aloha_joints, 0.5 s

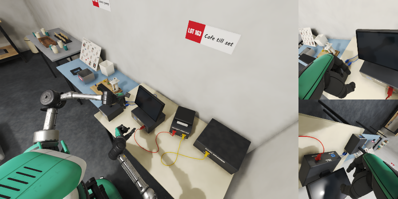R joints 111 32 -82 123 60 -56 -52, 494 88 236, 94 21 -29, -33 79 -51, 20, tips 15 22 124, 15 71 126, 6 43 74, -10 40 66, -21 39 60. L joints 144 53 -108 107 -101 95 -75, 556 245 274, 20 -14 -97, -60 -80 -1, 12, tips 15 -28 124, 15 -65 125, 6 -44 74, -10 -41 66, -22 -39 60. Torso joints 180. Base. Camera 298 -292 963, 45 50 -74, 76 -65 2
[2.511, 0.917, -1.888, 1.860, -1.771, 1.659, -1.302, 0.12, 0.015, -0.028, 0.124, 0.015, -0.065, 0.125, 0.006, -0.044, 0.074, -0.010, -0.041, 0.066, -0.022, -0.039, 0.060, 1.934, 0.559, -1.438, 2.140, 1.041, -0.975, -0.915, 0.21, 0.015, 0.022, 0.124, 0.015, 0.071, 0.126, 0.006, 0.043, 0.074, -0.010, 0.040, 0.066, -0.021, 0.039, 0.060, 0.180, 0.000, 0.000, 0.000]

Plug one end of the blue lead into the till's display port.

[2.512, 0.919, -1.888, 1.861, -1.771, 1.659, -1.303, 0.12, 0.015, -0.028, 0.124, 0.016, -0.065, 0.125, 0.006, -0.044, 0.075, -0.010, -0.041, 0.067, -0.021, -0.039, 0.059, 1.934, 0.558, -1.438, 2.140, 1.041, -0.976, -0.914, 0.21, 0.015, 0.022, 0.124, 0.015, 0.071, 0.125, 0.006, 0.043, 0.074, -0.010, 0.041, 0.066, -0.021, 0.039, 0.060, 0.180, -0.022, 0.102, -0.162]
